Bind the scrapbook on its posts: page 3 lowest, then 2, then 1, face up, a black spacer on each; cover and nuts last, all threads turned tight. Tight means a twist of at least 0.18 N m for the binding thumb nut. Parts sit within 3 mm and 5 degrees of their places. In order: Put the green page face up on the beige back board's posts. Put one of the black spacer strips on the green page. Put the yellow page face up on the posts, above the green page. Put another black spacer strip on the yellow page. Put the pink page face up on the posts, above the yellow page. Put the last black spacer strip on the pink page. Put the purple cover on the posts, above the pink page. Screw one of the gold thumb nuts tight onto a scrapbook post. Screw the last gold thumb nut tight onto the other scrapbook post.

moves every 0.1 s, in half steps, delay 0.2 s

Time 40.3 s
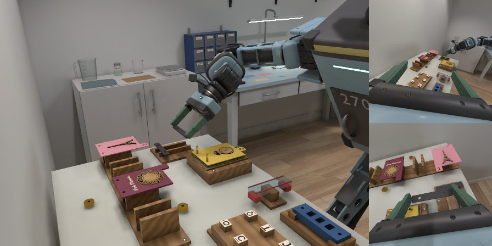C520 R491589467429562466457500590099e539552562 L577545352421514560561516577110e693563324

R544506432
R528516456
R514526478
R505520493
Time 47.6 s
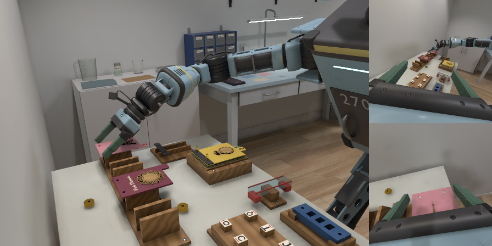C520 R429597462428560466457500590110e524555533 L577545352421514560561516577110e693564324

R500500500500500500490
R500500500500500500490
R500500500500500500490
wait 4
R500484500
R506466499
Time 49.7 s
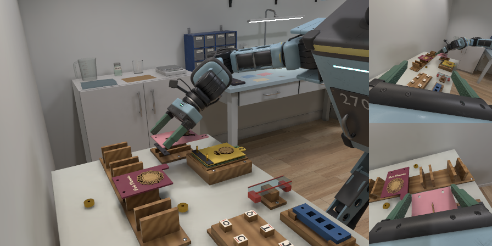C520 R477589454428560466457500590099e530554548 L577545352421514560561516577110e693563324

R599504480e492514476
R584506484e492518474
R555518489e495520479
R527530494e498516488
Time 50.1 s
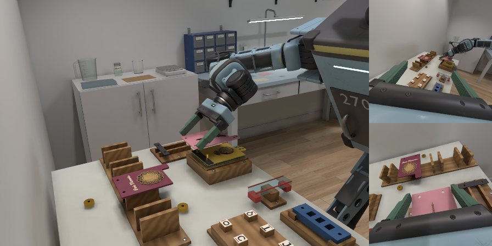C520 R499589450428560466457500590099e529556545 L577545352421514560561516577110e693563324

R509522497
R502508498
hold
hold
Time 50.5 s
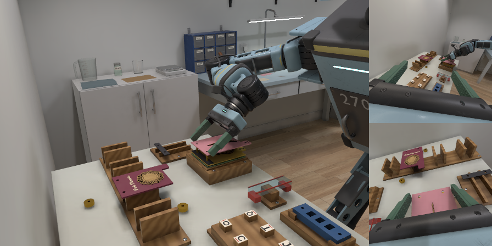C520 R505594448428560466457500590099e528560543 L577545352421514560561516577110e693564324

hold
R500504500
R500506500
R500506500
R500506500
R500508500
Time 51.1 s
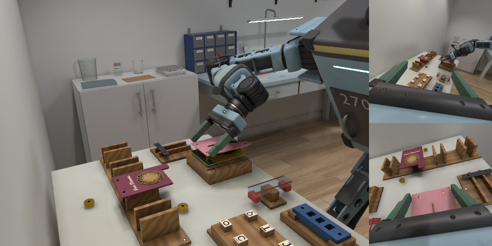C520 R505594448428560466457500590099e528560542 L577545352421514560561516577110e693564324

R500508500
hold
hold
hold
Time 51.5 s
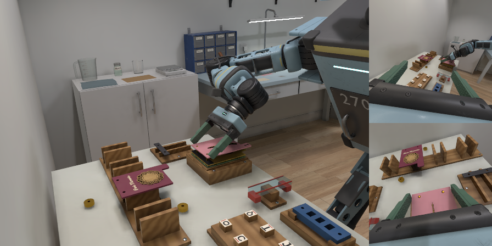C520 R505596448428560466457500590099e529561542 L577545352421514560561516577110e693564324

R498504500
R498508500
R502508500
R504508501
R500506500
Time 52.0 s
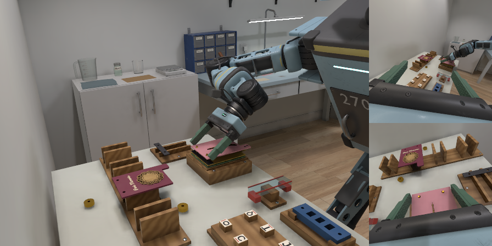C520 R504597448428560466457500590099e529561542 L577545352421514560561516577110e693564324

R496506499
R498506502
R502506502
hold
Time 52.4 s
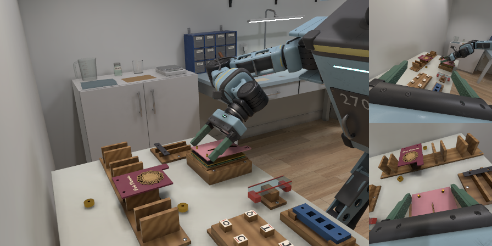C520 R504598448428560466457500590099e529562543 L577545352421514560561516577110e693564324

R500504498
R500506498
R500506500
R500504500
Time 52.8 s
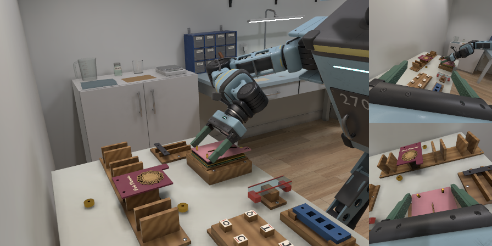C520 R505599449428560466457500590099e529562543 L577545352421514560561516577110e693564324

hold
hold
R500502500500500500511
hold
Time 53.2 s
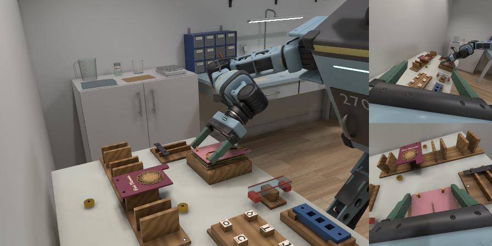C520 R505600448428560466457500590099e529563543 L577545352421514560561516577110e693564324

hold
hold
R500490500
R500476500
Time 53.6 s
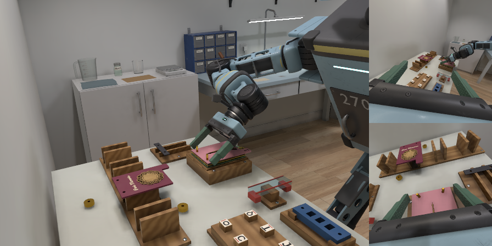C520 R505600448428560466457500590110e529563543 L577545352421514560561516577110e693564324

R491460507
R476450520e502462523
R459458538
R440480557
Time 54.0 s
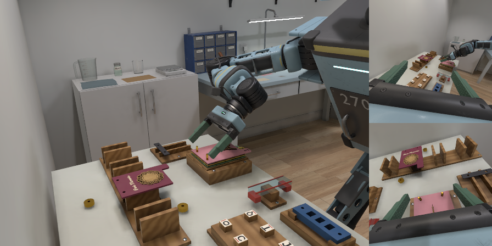C520 R503594449428560466457500590110e529561543 L577545351421514560561516577110e693564324

R428496569
R423502572
R423502570e538478555
R425504571e533478544
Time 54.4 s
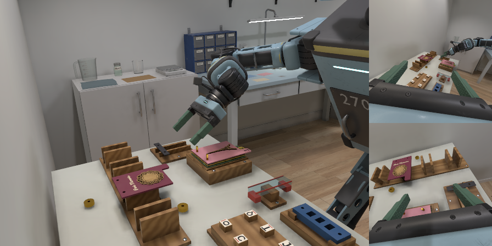C520 R490590462428560466457500590110e534554555 L577545352421514560561516577110e693564324

R433516564
R447540550
R466550533
R487548516
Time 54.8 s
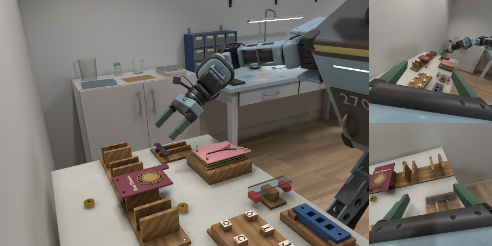C520 R475592475428560466457500590110e541551565 L577545352421514560561516577110e693564324

R499534504
R500516498
hold
hold
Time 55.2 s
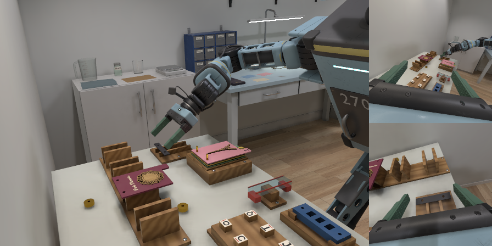C520 R472601479428560466457500590110e543553567 L577545352421514560561516577110e693563324

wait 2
R500512500
R498524498
R498530500
R498526500
